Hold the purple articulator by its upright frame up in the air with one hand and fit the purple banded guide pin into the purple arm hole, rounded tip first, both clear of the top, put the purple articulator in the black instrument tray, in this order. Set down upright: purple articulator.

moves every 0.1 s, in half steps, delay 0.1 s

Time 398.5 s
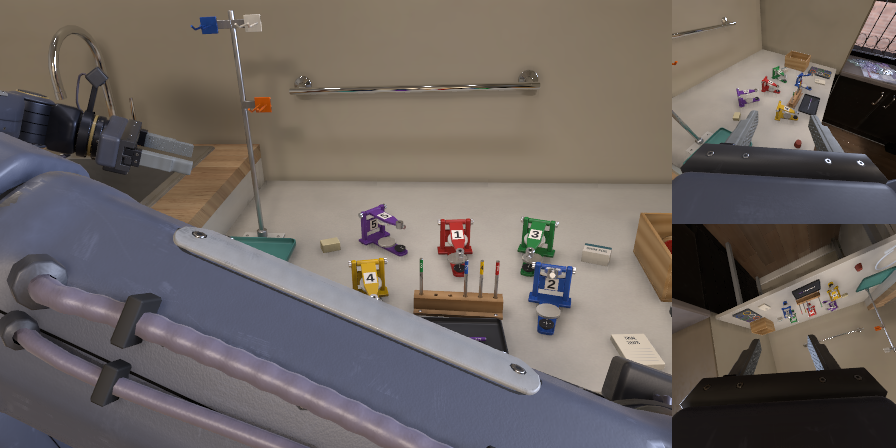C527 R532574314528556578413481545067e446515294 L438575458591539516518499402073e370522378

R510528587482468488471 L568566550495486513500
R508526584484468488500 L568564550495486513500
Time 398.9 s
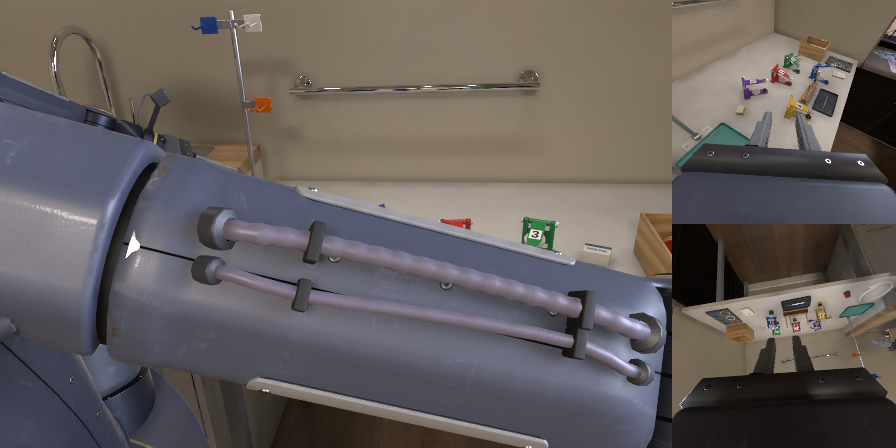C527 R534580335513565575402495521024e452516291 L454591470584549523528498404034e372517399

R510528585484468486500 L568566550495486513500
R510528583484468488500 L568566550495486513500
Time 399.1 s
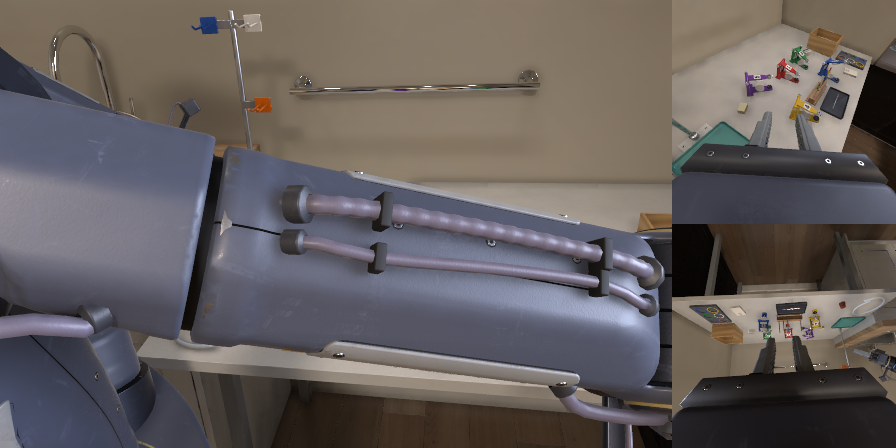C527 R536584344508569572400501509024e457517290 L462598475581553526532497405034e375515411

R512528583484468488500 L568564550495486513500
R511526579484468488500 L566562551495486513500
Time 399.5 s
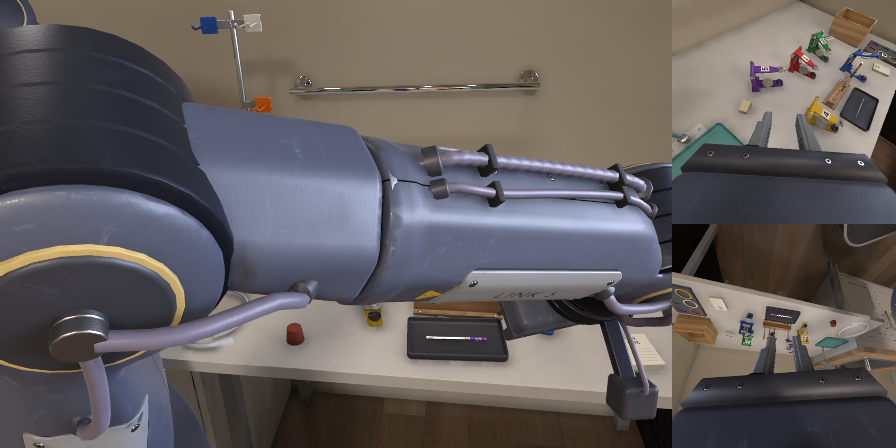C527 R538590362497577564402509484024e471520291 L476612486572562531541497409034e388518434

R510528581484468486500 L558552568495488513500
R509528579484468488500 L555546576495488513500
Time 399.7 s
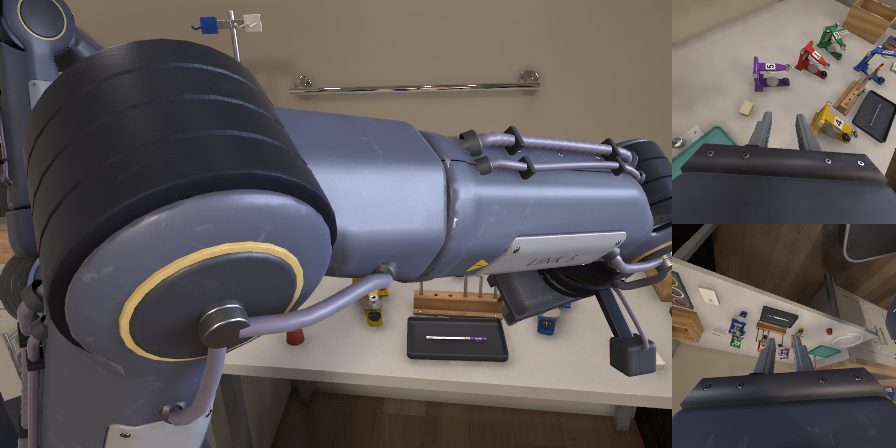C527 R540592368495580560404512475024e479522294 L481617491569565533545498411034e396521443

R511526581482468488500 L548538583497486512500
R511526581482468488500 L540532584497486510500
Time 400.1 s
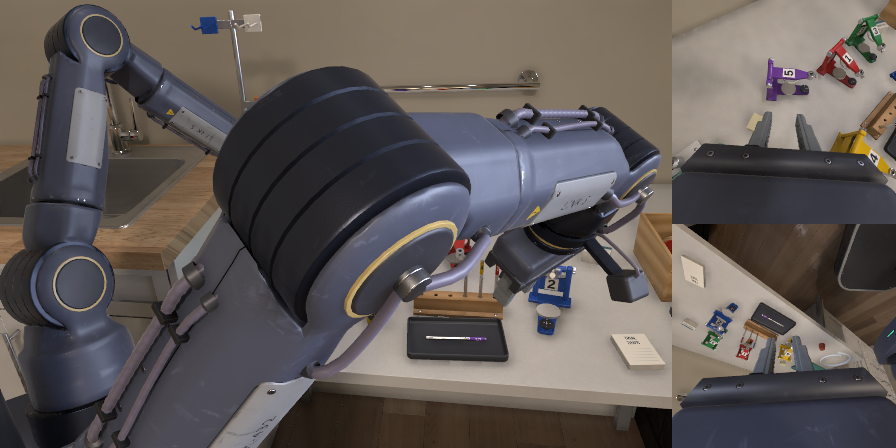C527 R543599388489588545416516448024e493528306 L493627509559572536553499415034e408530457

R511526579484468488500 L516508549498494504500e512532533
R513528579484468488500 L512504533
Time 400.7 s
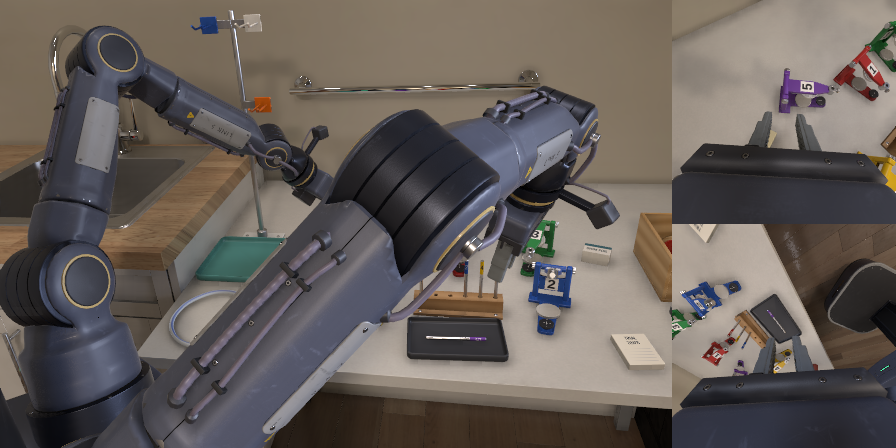C527 R547608414488596524442513420024e506542336 L497629519555574537556500417034e409538467

R514544571484468486500
R513554563484468488500
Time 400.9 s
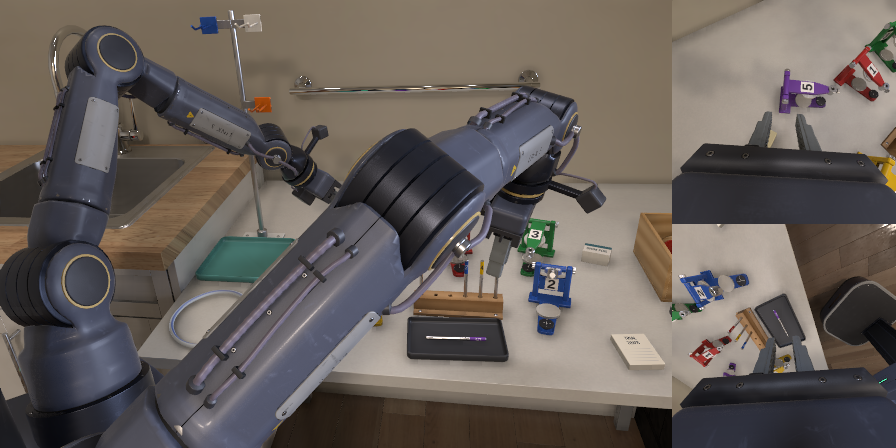C527 R549612423491598517453511412024e507548347 L497629519555574537556500417034e409538467

R512562549486468487500
R508570531486470487500
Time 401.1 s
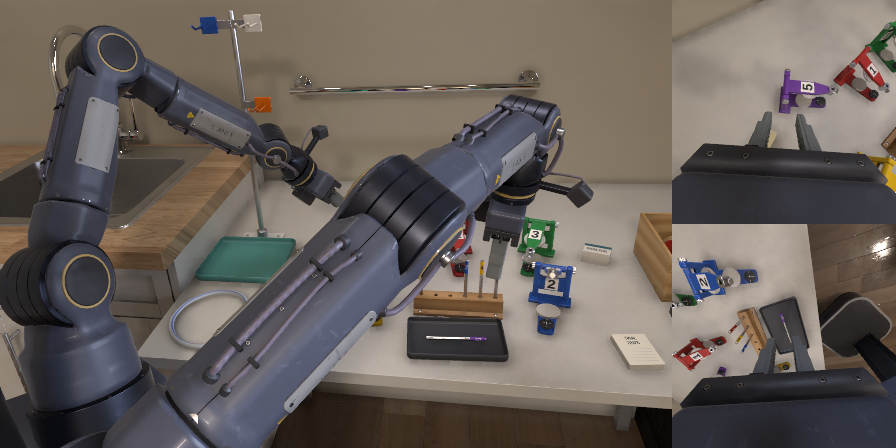C527 R551619429493599510465507407024e506558359 L497629519555574537556500417034e409538466

R506568515489474489500 L500498496
R502562504489478491500
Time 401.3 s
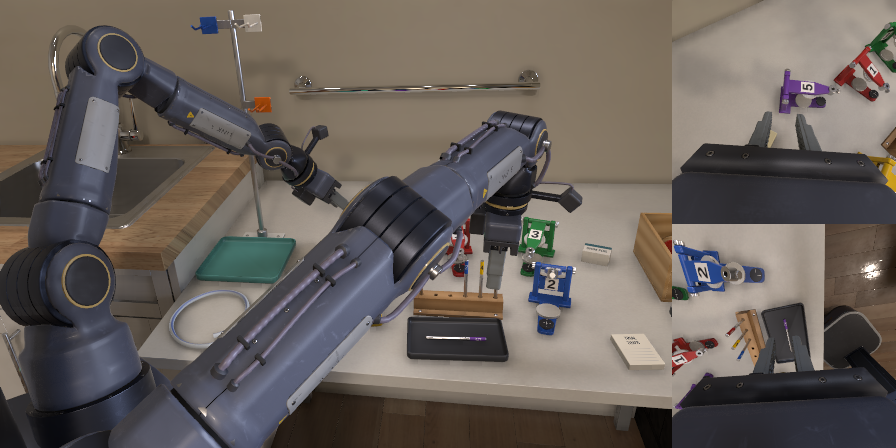C527 R551626432496600504475503403024e505566366 L497629519555574537556500417034e409538466

R502548498493486493500
R500536496
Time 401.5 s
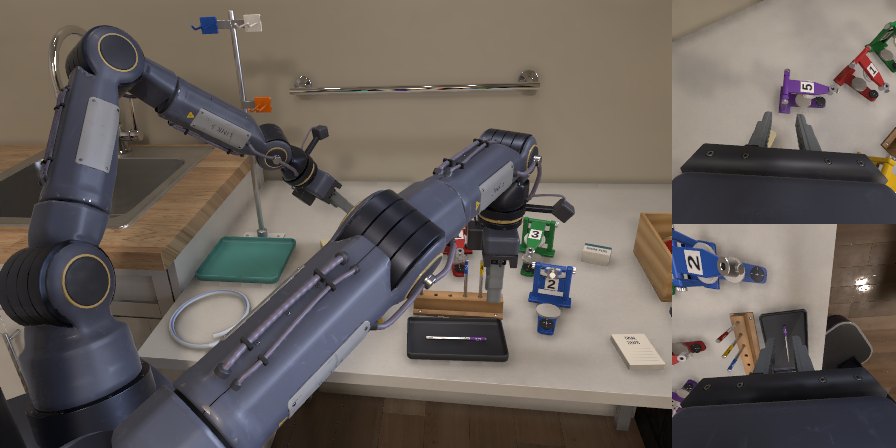C527 R552633433499600500483500402024e504571370 L497629519555574537556500417034e409538466

R500522496
hold
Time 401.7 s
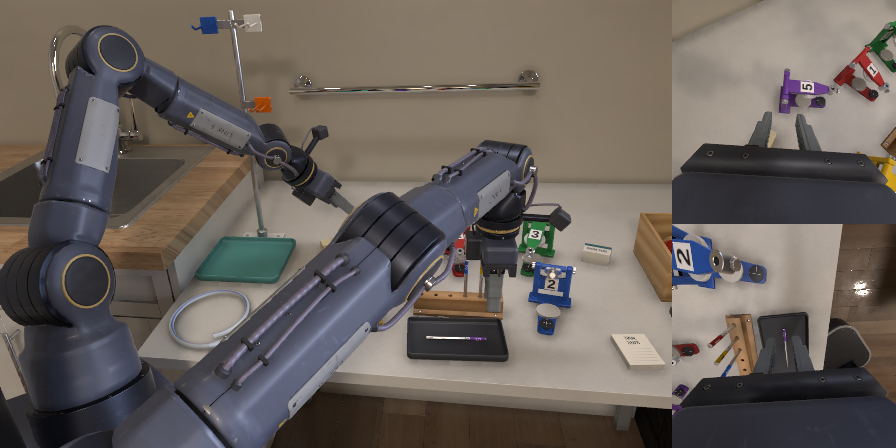C527 R552636433500600500484500401024e505572370 L497629519555574537556500417034e409538466

hold
hold
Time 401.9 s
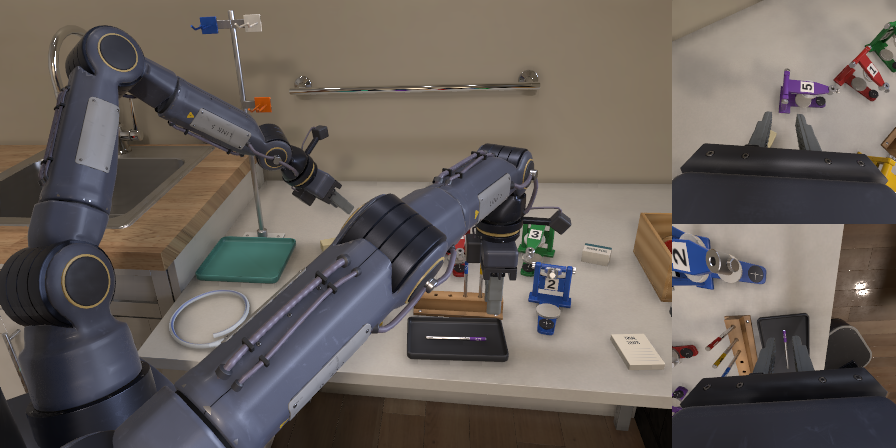C527 R552637433500600500483500401024e505572370 L497629519555574537556500417034e409538466

hold
R498498496
R497496494 L499496494
R497496494 L499494494
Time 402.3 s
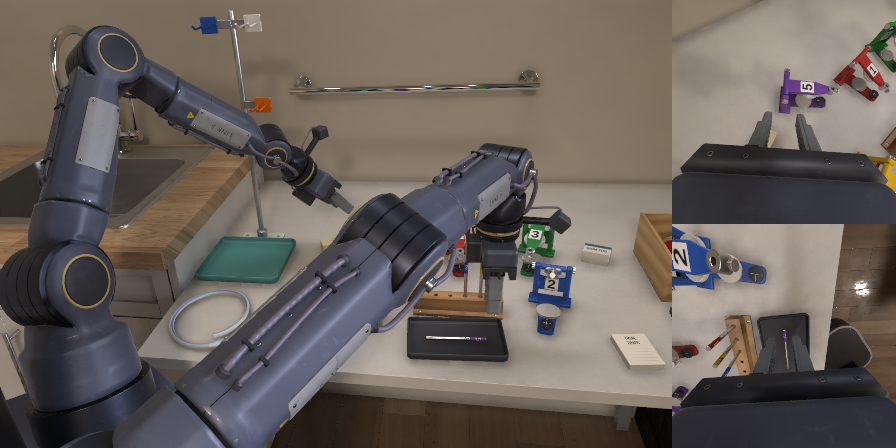C527 R552637433500600500483500401024e505572370 L497629519555574537556500417034e409538466

hold
hold
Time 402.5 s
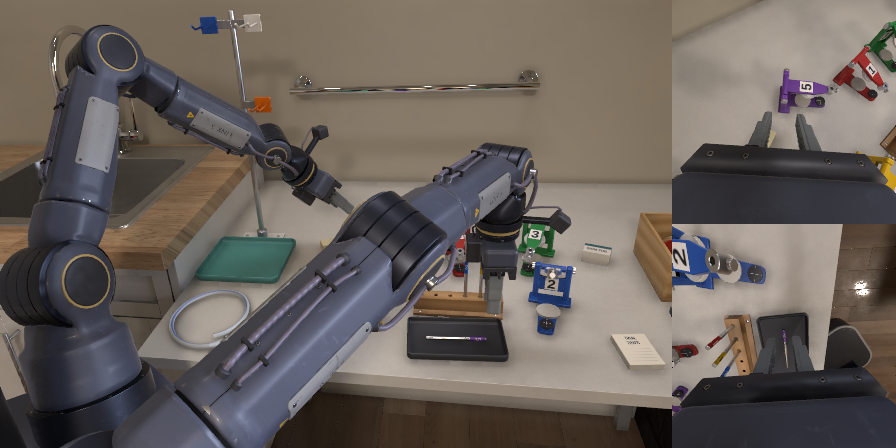C527 R552637432500600500483500401024e505571369 L497629519555574537556500417034e409538466

hold
R498522496 L513516509
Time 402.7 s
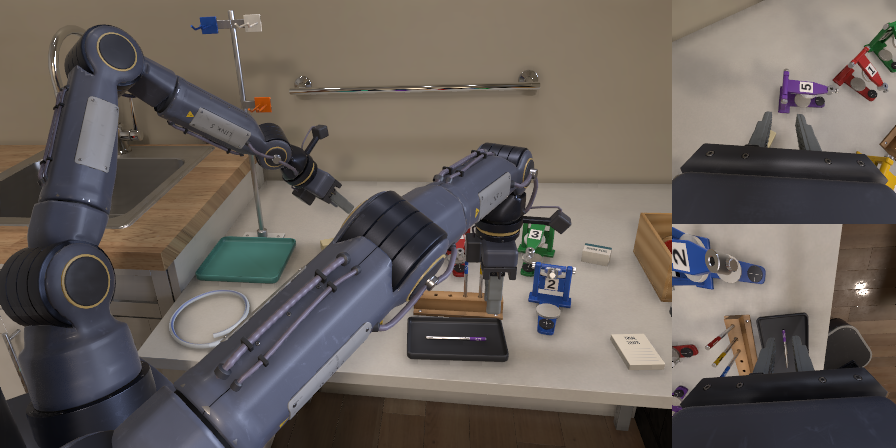C527 R552637433500600500483500401024e505571369 L497629519555574537556500417034e409538466

R496546496 L526534519
R496560498 L533544522500502500500
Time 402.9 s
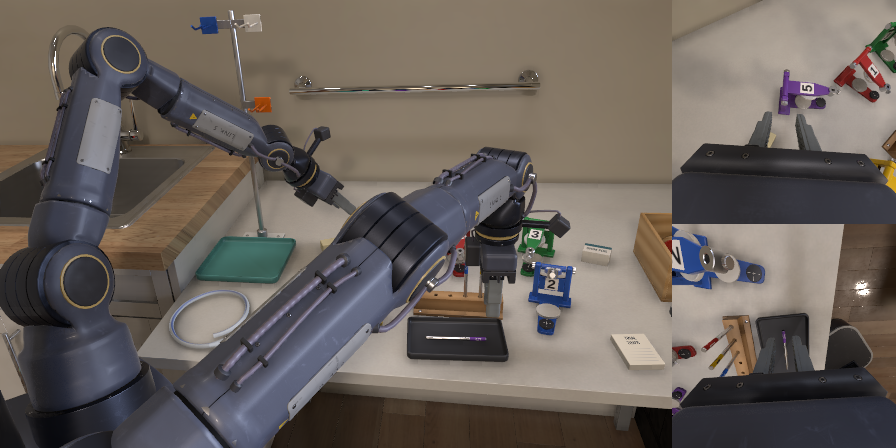C527 R551640432500600500483500401024e505571369 L499631520555574537556500417034e410539467

R498556498 L531542523
R498548496 L526538519
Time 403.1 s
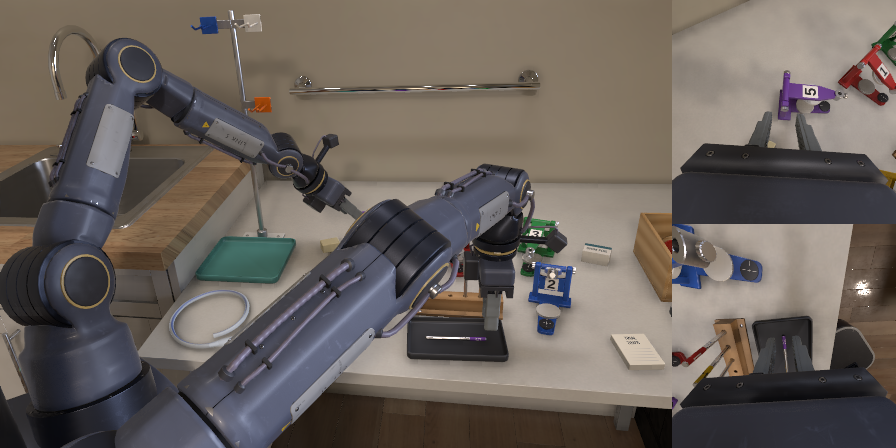C527 R551646433500600500483500401024e506573370 L503636523556575537555500417034e414543470

R500538496 L524530513502500500500
R500526496 L517518508
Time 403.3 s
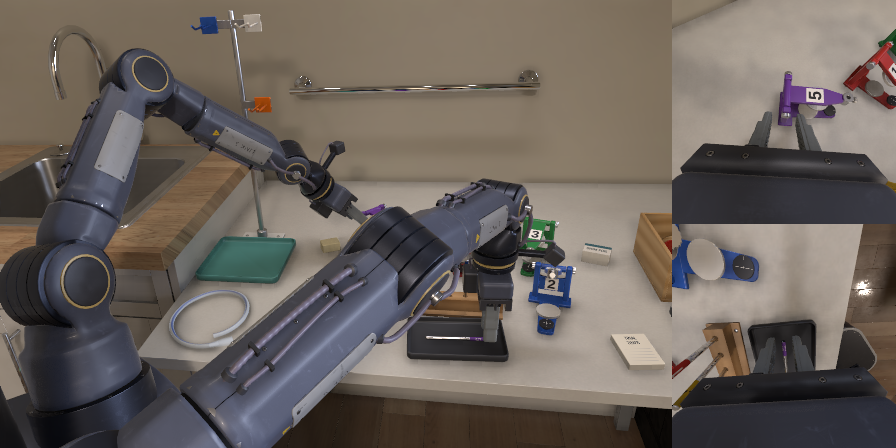C527 R551651433500600500483500401024e506576370 L505641525556575537555500417034e417548473

R498516496 L510510503
R498506496 L502504502
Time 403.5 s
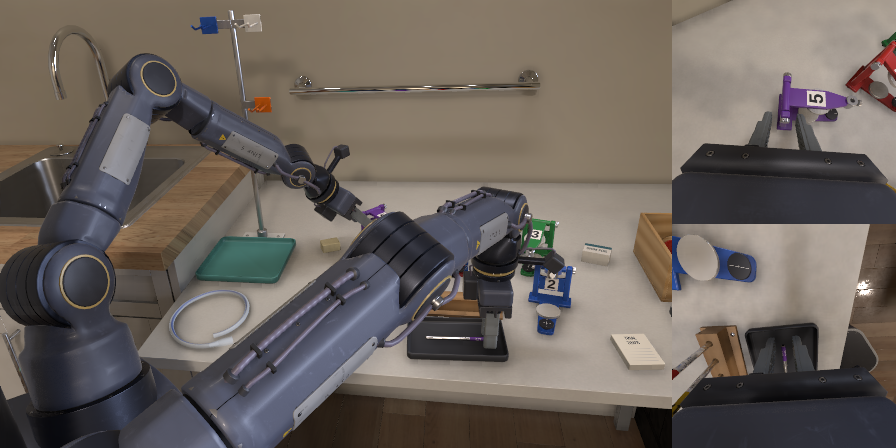C527 R551654433500600500483500401024e507577370 L507642526556574537555500417034e419550474

hold
L500498498
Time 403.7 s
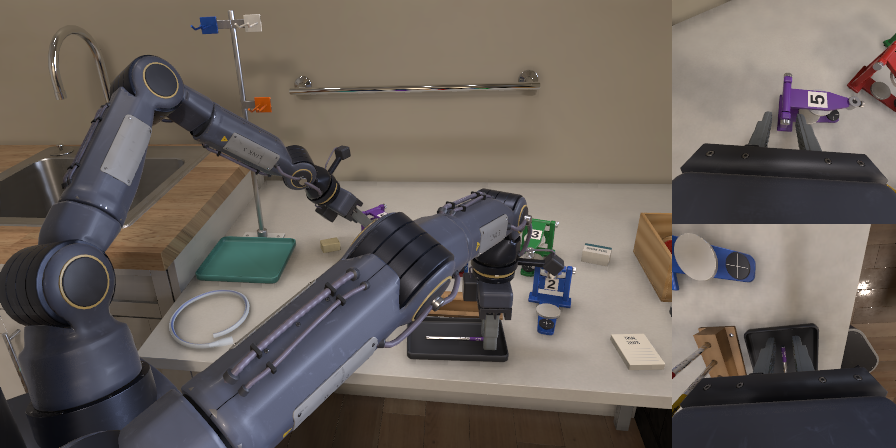C527 R551654432500600500483500401024e507577370 L507643526556574537555500417034e420551474

hold
R498500498500500500476 L500498498500500500466
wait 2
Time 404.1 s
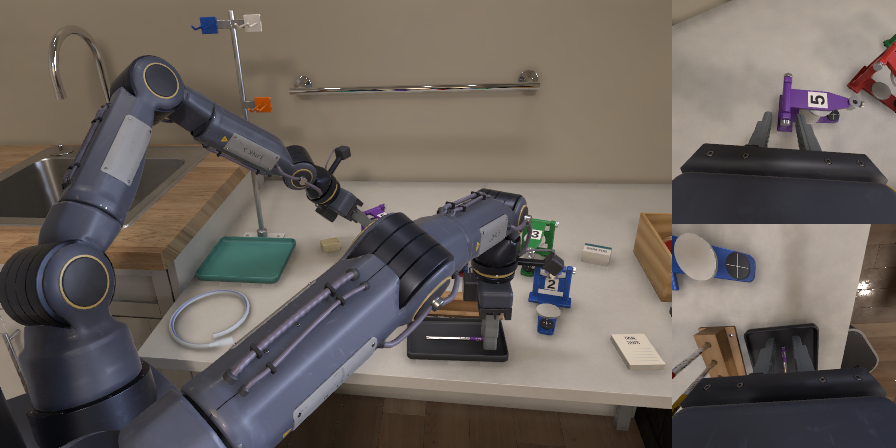C527 R551654432500600500483500401024e507577370 L508643526556574537555500417034e420551474

hold
hold
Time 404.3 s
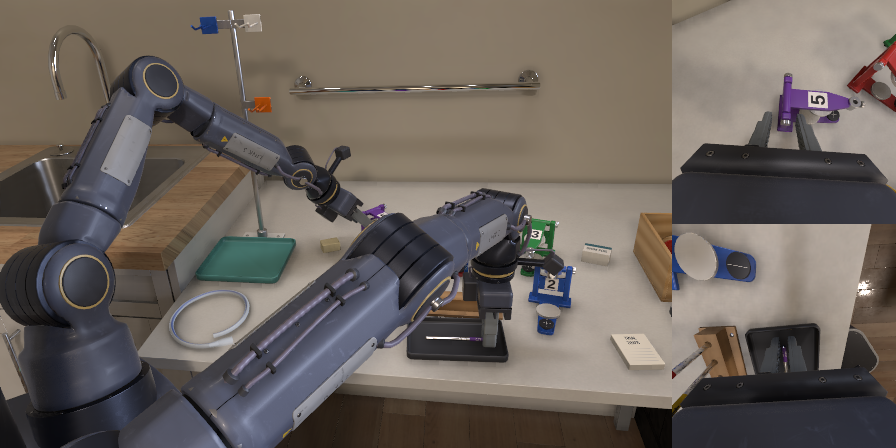C527 R551654433500600500483500401006e507578370 L508643526556574537555500417033e420551474

hold
hold
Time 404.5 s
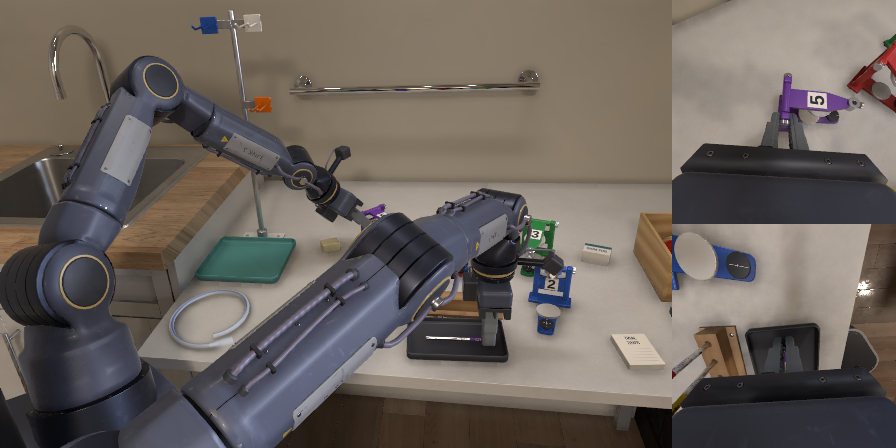C527 R551654433500600500483500401005e507578370 L508643526556574537555500417012e420551474

hold
L500496498
R500488496 L500486498
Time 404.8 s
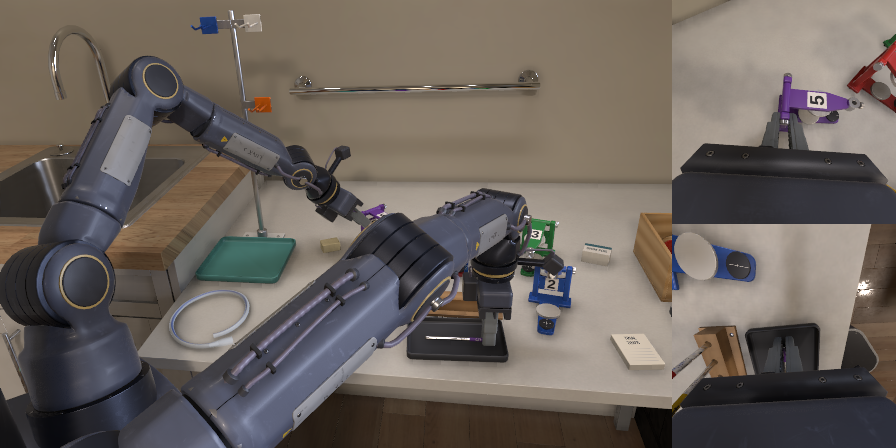C527 R551654433500600500483500401005e507578370 L508643526556574537555500417012e420551474

R500474496e501494494 L500474496
R498458498504494498500e504478485 L499458494
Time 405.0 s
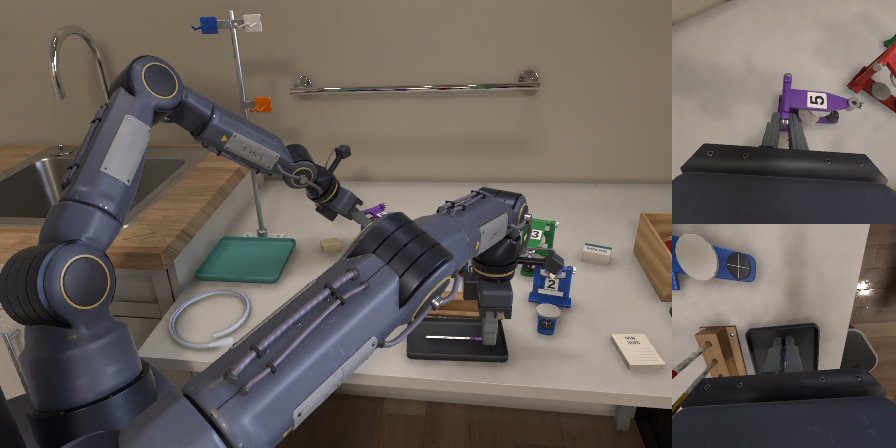C527 R551653433500600500483500401005e507577370 L508642526555575537555500417012e420551474

R498454498509490495500 L499444490
R500450502517484492500 L503434475
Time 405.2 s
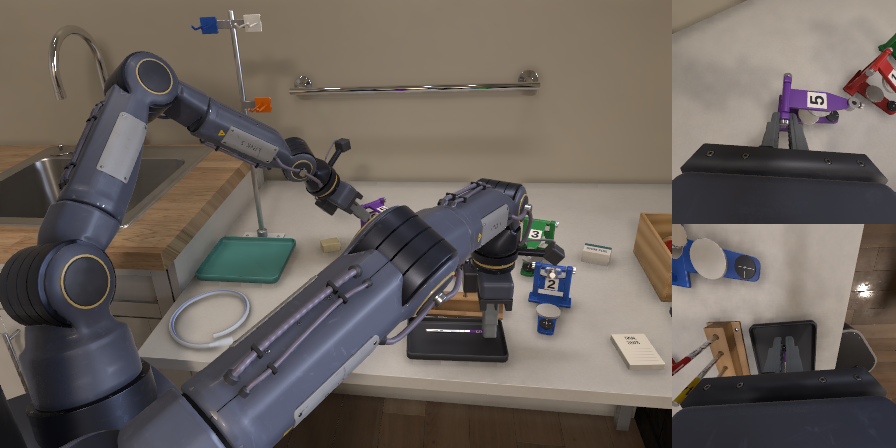C527 R551650433501600501485501401005e507575369 L508639526555575537555500417012e418549474

R502450502521478490500 L507430459
R500450502523476487500 L513434442500506500500
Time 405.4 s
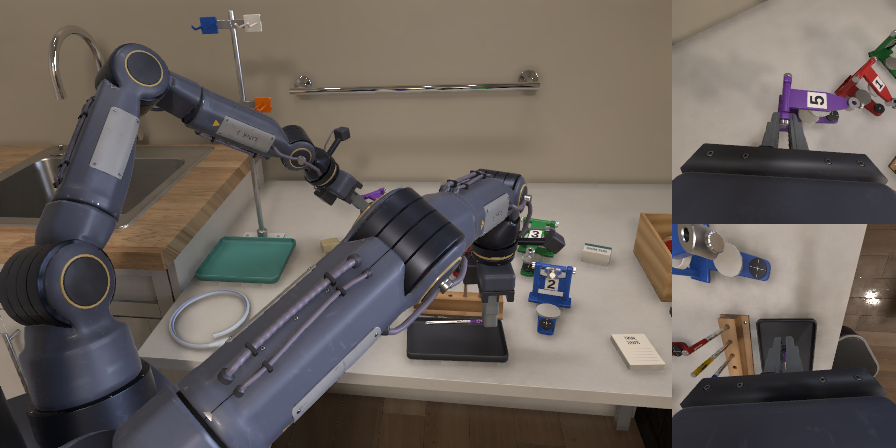C527 R551644433504600508493509401005e508568365 L508631523555574537555500417012e416546472

R496448504525474487500 L512442434500514500500
R493448505525474487500 L513460438500524498500
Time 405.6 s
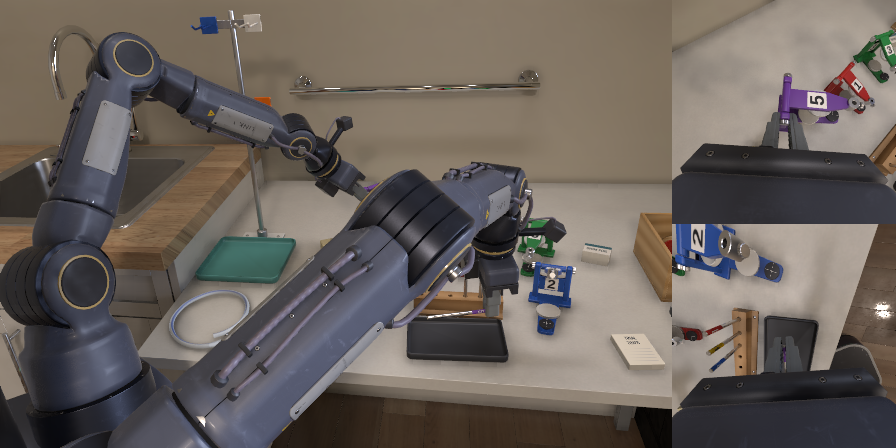C527 R552640434507599515500515401005e508562359 L509625519556575536554501416012e415541468

R493446505525474487500 L510472446500534498500
R489448505525474487500 L509478453500538500500
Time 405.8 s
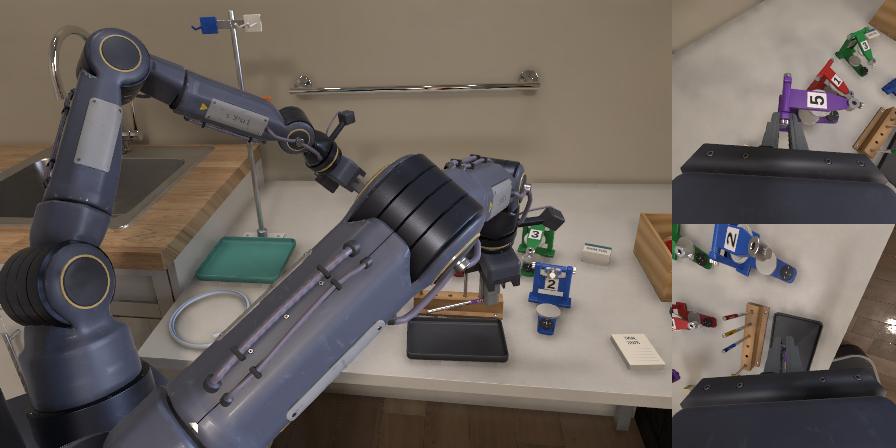C527 R551633434511596527513526404005e509556353 L511620511560574530544500410012e411539467

R486448504525474487500 L509478455500540500500
R484450504525474487500 L509478455500540498500
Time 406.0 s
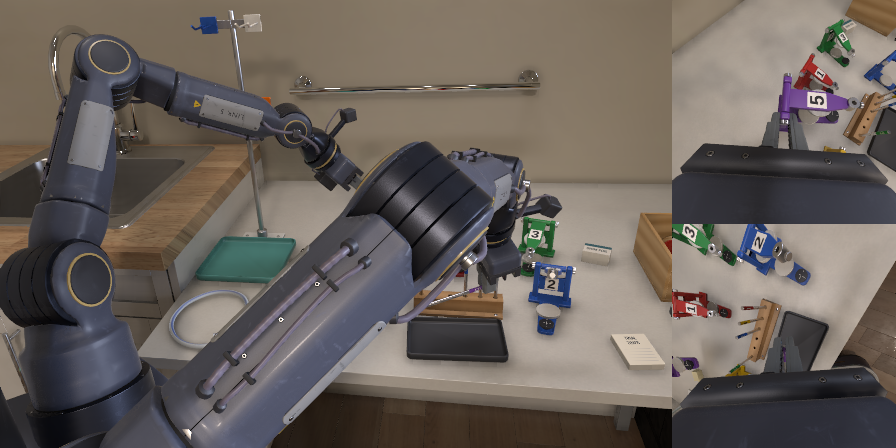C527 R550628435512592537524533409005e509551348 L512618506563575521531501405012e407542470

R482450504525474487500 L507478453500540498500
R480450504523474487500 L504478451500538498500
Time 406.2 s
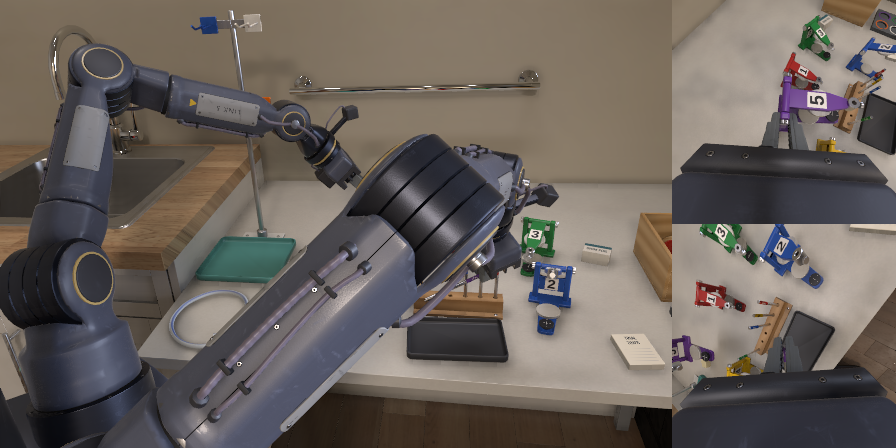C527 R548622436513588546534540415005e509548342 L512616501566575511516500401012e403545473

R478450503525474487500 L502478451500538498500
R474452503525474487500 L500480452500538500500
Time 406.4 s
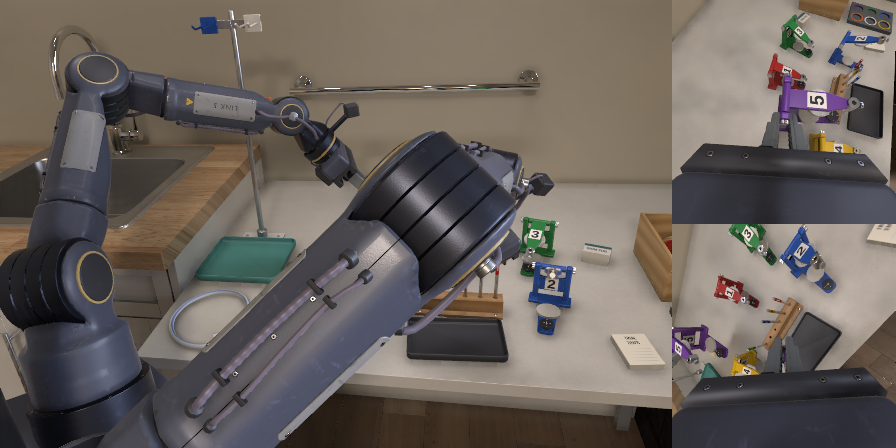C527 R546617437512583555544544422005e509546337 L513614496567574502502501400012e400549476

R472454503525474487500 L498482450500538500500e493540525
R470454503525474487500 L496480450500538498500
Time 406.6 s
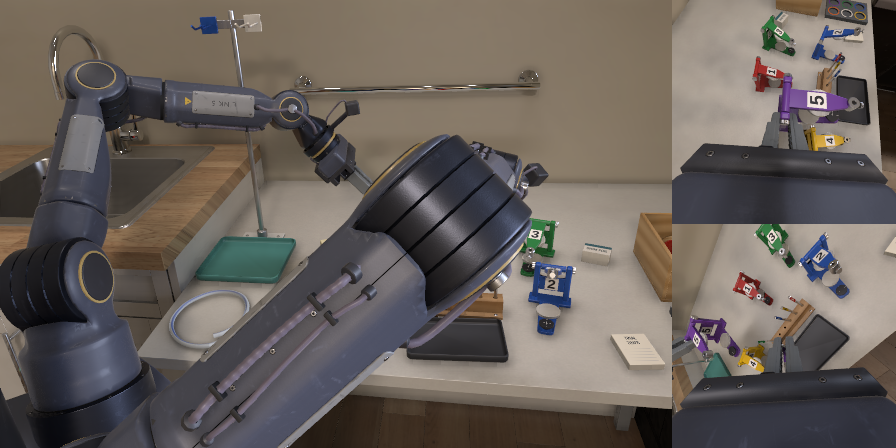C527 R543612437511577563554549431005e510545331 L513612491566575492487501401012e399552478

R466454504525474487500 L492480453498540498500
R466456502523474487500 L492482451498540500500
